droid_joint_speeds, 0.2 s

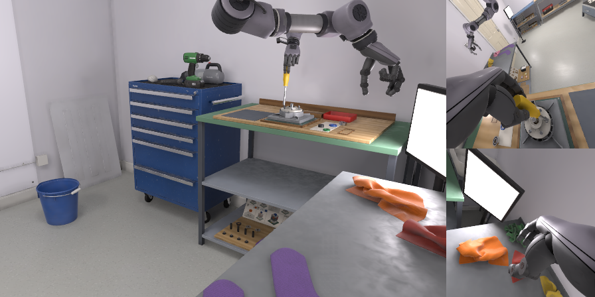R joints -21 28 114 11 -56 26, 380 -400 1120, 0 0 -100, 98 -18 0, 53, tips 15 13 124, 24 81 125, 5 81 126, -11 40 66, -27 38 59. L joints 20 33 68 63 -113 -114, 396 447 1113, -5 0 -100, 36 93 -2, 21, tips 13 -25 124, 22 -61 125, 5 -62 125, -12 -43 55, -28 -40 51. Torso joints 795. Base. Camera -215 -1330 1243, 15 95 -29, 99 -15 1

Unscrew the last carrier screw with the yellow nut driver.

[-0.01, 0.00, 0.00, 0.00, 0.00, 0.00, 0.45, 0.000, 0.000, 0.000, 0.000, 0.000, 0.000, 0.000, 0.000, 0.000, 0.000, 0.000, 0.000, 0.000, 0.000, 0.000, -0.04, 0.02, 0.02, 0.06, 0.06, -0.04, 0.94, 0.000, 0.000, 0.000, 0.000, 0.000, 0.000, 0.000, 0.000, 0.000, 0.000, 0.000, 0.000, 0.000, 0.000, 0.000, 0.000, 0.000, 0.000, 0.00]
